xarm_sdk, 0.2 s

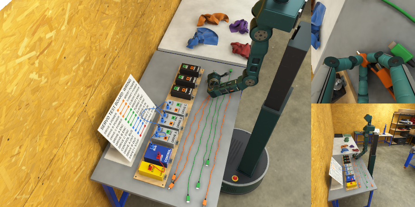R 335 -141 18, 29 -68 -67, -26 62 -74, 12, tips 0 -9 148, 14 8 150, -14 8 151. Base. Camera -170 1250 1556, 37 -50 -78, -84 -55 -5
arm.set_servo_cartesian([335.0, -141.4, 18.2, -132.1, 0.4, -157.0])
arm.set_gripper_position(66)
arm.move_thumb(0.0, -9.2, 147.8)
arm.move_index(14.3, 8.3, 150.4)
arm.move_middle(-14.3, 8.3, 150.7)
base.move(0.0, 0.0, 0.0)

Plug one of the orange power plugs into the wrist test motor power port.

arm.set_servo_cartesian([334.9, -141.4, 16.9, -132.2, 0.3, -157.0])
arm.set_gripper_position(82)
arm.move_thumb(0.0, 9.8, 135.8)
arm.move_index(-18.7, -10.7, 123.4)
arm.move_middle(18.7, -10.8, 122.7)
base.move(0.1, 0.0, 0.0)
